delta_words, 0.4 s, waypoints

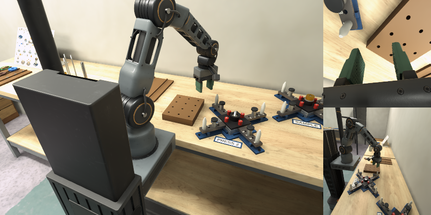R 178 472 894, -1 100 0, -90 -1 -43, 48. Base. Camera 1465, -3 54 84, 100 5 0

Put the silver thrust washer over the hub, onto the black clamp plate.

R left 142 down 19 away 1 ccw 23 open 2 B500500500
